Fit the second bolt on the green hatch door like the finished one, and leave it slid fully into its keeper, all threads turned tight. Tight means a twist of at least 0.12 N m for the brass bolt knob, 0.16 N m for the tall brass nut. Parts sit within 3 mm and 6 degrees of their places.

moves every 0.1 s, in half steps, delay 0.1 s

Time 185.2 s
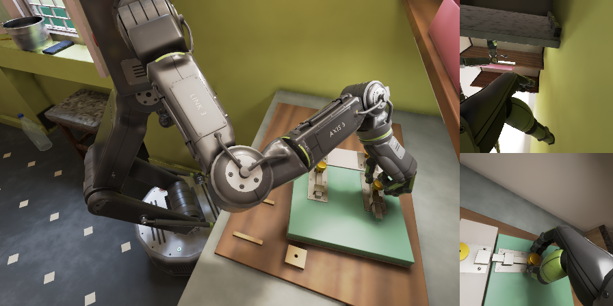C546 R586615335501600501584500446029t515525624i524569625m507569626r490543556l478542551e503575306 L467638478546428551424497565096t515512623i521394624m504394625r487393622l472396602e401608502

R499496502502398501500r500499504l501497505
R501498503500404500500r500497504l501498504e489404466
R501498503501416498500r500498504l500500503
R502496501501430498500l500500502
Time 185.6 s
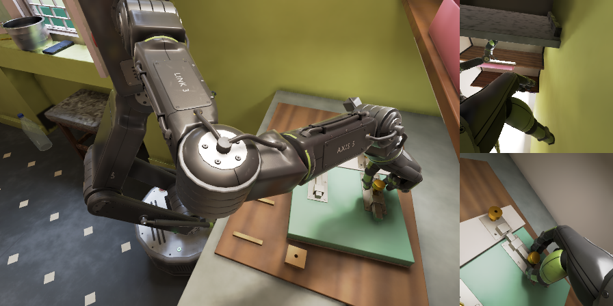C546 R586615335500600500598500517034t515522624i524571625m507572626r490540562l479539557e496555295 L466638478546428551424497564096t515512623i521394624m504394625r487393622l472396602e401608502

R503496499501434498500l500500502
R503496499500432500500r500501501
R500498500500430500500r500501501
R499500502500424500500r500501501
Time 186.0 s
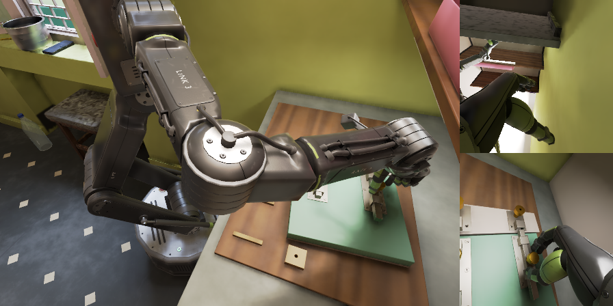C546 R587615335501600500578500563034t515522624i524571625m507572626r490540565l478539559e498554296 L466638478546428551424497564096t515512623i521394624m504394625r487393622l472396602e401608502

R501500503500414500500
R501498503500406500500r500500501
R501498503498404499500
R501496503498414499500
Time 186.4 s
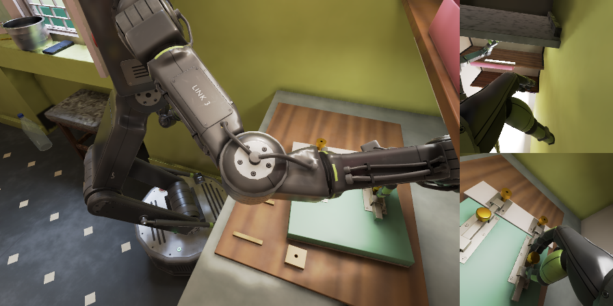C546 R587616335501600500524500597034t515522624i524571625m507572626r490540566l478539559e508567306 L466638478546428551424497564096t515512623i521394624m504394625r487393622l472396602e401608502

R499494504500450500500
hold
R497498498497498501500
hold
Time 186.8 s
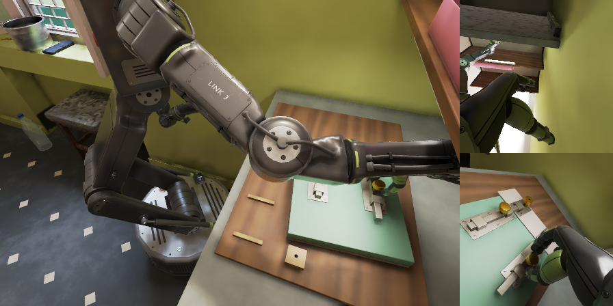C546 R587616335502600500492500600034t515522624i524571625m507572626r490540566l478539559e518568315 L467638479546428551424497564096t515512623i521394624m504394625r487393622l472396602e401608502

hold
R497498501500504500500t500505500i500495500m500494500
R497498501500506500500
R498498499500506500500t500505500i500495500m500494500
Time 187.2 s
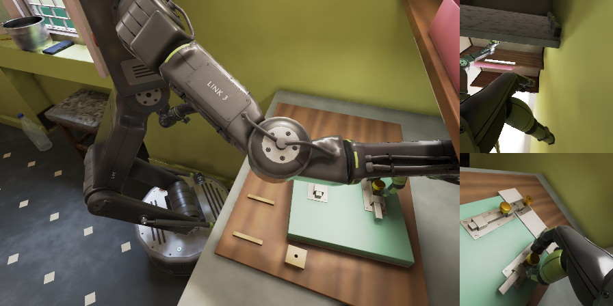C546 R587616335501600499494501600029t515524624i524569626m507569626r490540566l478539559e518568315 L467638478546428551424497564096t515512623i521394624m504394625r487393622l472396602e401608502

R497496501500504500500t500504500i500496500m500496500
R497496501500504500500t500503499i500498499m500497499
R499498502498512499500t501512497i499494498m499493497r500500498l501500498
R500500500498546499500t501512496r500500497
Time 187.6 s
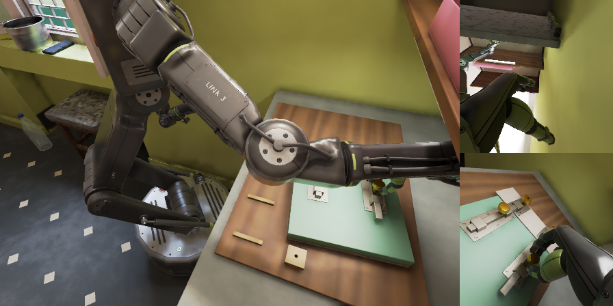C546 R586616335501600499498501600021t515529624i524564625m507565626r490540566l478539559e517568314 L467638478546428551424497564096t515512623i521394624m504394625r487393622l472396602e401608502

R498498499500582500500t501514496i499494498m499493497r500500497l501500497
R497498498500594500500t501514495i499493498m500493497r500500497e421464428
R497498501501596498500t502517494i498491497m500491496r500500497l500500498
R498496503501588498500t502519493i498490497m500490496r500500497l500500498
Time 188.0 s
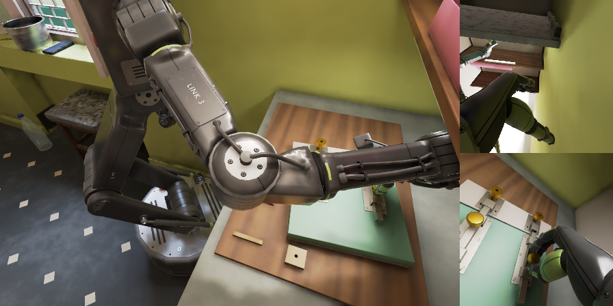C546 R586616334501600499554501584018t515531623i524563625m506564625r490540562l479539556e504565302 L466638478546428551424497564096t515512623i521394624m504394625r487393622l472396602e401608502

R499496504501574498500t502520493r500500497l500500498e477424470
R501498506500566500500r500500497l500501498e487446484
R500498507500564500500t503516495i499492498m500491497l500501498e490488493
R498498506500568500500t503512497i499495499m500493498r500501498l500501498e489514498
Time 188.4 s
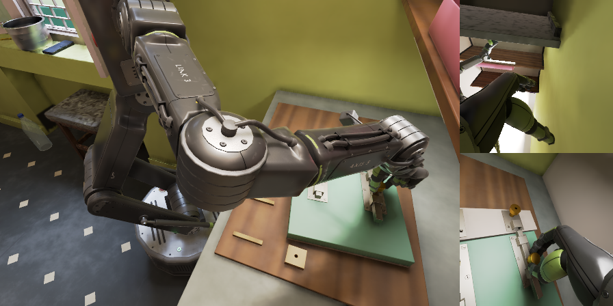C546 R586615335500600500590500543018t514531623i523563625m506564625r490540559l479540553e498550295 L466638478546428551424497564096t515512623i521394624m504394625r487393622l472396602e401608502

R498498503500570500500t503513496i499494498m500493497l500501498
R499498502500578500500t503514496m500492497
R500498500500594500500t502513496r499501499l500501499
R499498502498604499500
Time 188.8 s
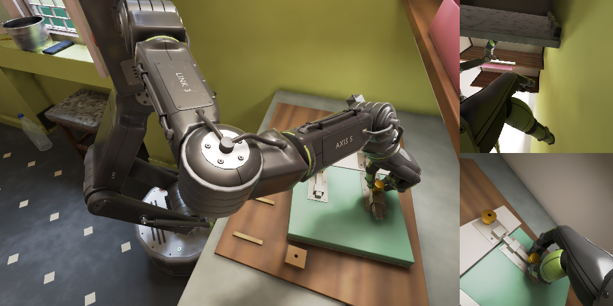C546 R586615335500600502599500488018t515531623i524564625m506564625r491541557l478541551e497555295 L466638478546428551424497564096t515512623i521394624m504394625r487393622l472396602e401608502

R501498503497604501500r499501499
R501498503499606502500
R499498504499606502500
R498496506499582502500t505514496m499492497r500502499
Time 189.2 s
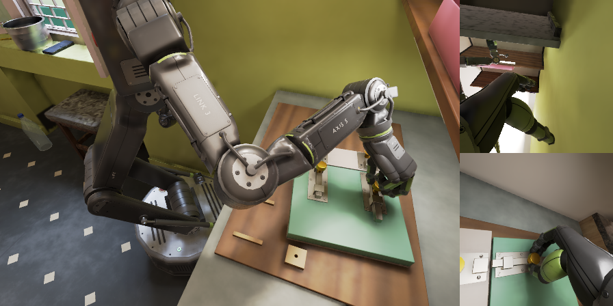C546 R586616335502600503561501421018t512531623i524563624m507564625r490542556l478542551e505576308 L466638478546428551424497564096t515512623i521394624m504394625r487393622l472396602e401608502

R498496506499540502500
hold
Rt509513496
hold
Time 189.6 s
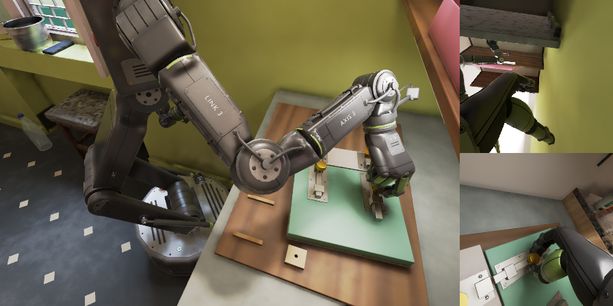C546 R586616335502600502538501407017t511531623i524563624m506564625r490543555l478542551e511581318 L467638478546428551424497564096t515512623i521394624m504394625r487393622l472396602e401608502

Rt504507498i499497499m500496498
R497500501500498500500t497500500i500499500m500499500
R497500501500494500500t497498500i500502500m500502500
R497498501499494502500t498496500i500504500m500504500
